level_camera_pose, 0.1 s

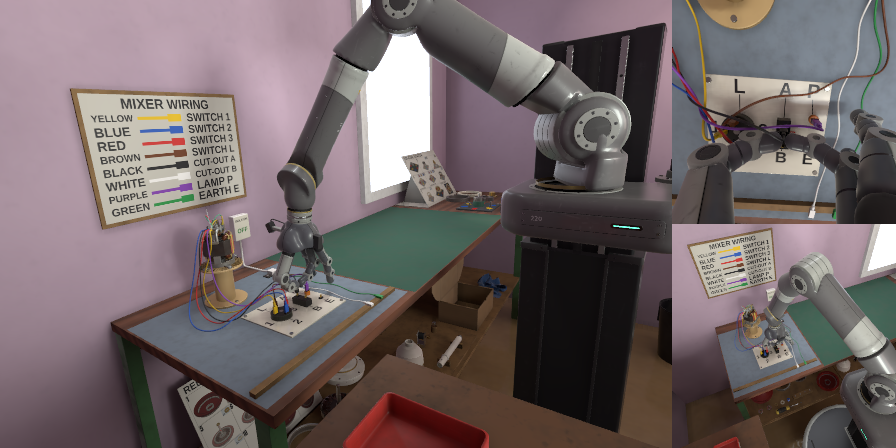R -120 374 867, -12 99 8, 58 0 81, 3, tips 0 -15 158, 30 95 176, 0 11 161, -30 95 176. Base. Camera 424, -2 25 97, 100 7 0
R470594467488599508558500581003t500500500i500500500m500500500r500500500 B500500500

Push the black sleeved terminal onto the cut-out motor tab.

R470594467488599508558500581000t500510494i500501500m500485491r500501500
